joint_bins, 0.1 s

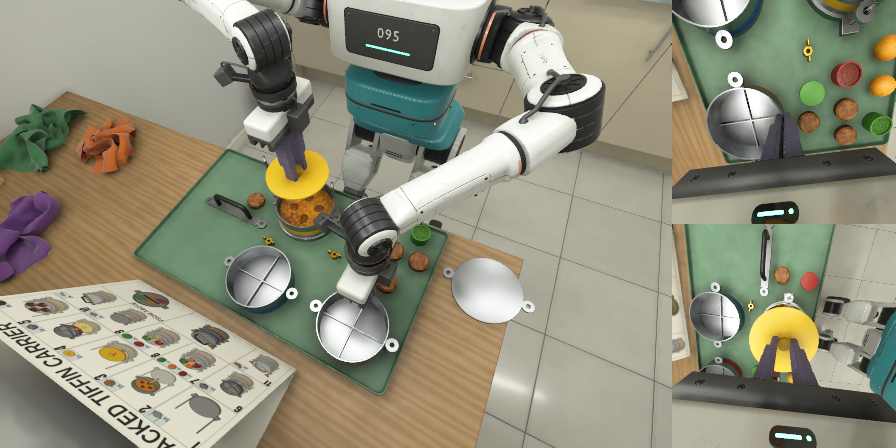R joints 120 18 -103 86 -61 90 -25, 455 -56 178, 0 0 -100, -100 0 0, 22. L joints 106 20 -116 64 -67 79 -52, 581 162 45, 0 0 -100, -100 0 0, 3. Torso joints 304. Base. Camera 782 253 679, -42 -30 -85, -47 88 -7

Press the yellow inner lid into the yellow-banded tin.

123 129 124 133 123 120 130 28 128 128 128 128 128 128 128 1 128 128 128 128
